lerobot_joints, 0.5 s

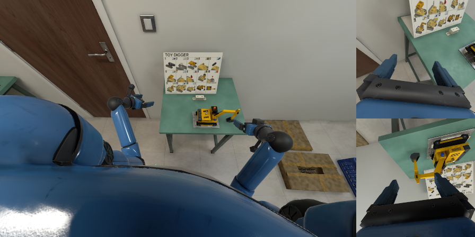R joints 17 -5 140 22 -95 -21, 477 -250 194, 69 18 -71, -25 97 1, 94. L joints 36 1 119 40 -87 134, 514 356 138, 72 -26 -64, -34 -94 0, 94. Torso joints 632. Base. Camera 94 18 761, 48 13 -87, 27 -96 0
{"right_j1.pos": 16.9, "right_j2.pos": -4.9, "right_j3.pos": 140.4, "right_j4.pos": 21.9, "right_j5.pos": -94.7, "right_j6.pos": -20.9, "right_grip.pos": 100, "left_j1.pos": 36.1, "left_j2.pos": 1.1, "left_j3.pos": 118.9, "left_j4.pos": 39.7, "left_j5.pos": -87.0, "left_j6.pos": 134.3, "left_grip.pos": 100, "t1.pos": 632.0, "forward.pos": 0.0, "left.pos": 0.0, "turn_left.pos": 0.0}

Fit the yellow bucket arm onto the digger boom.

{"done": true}
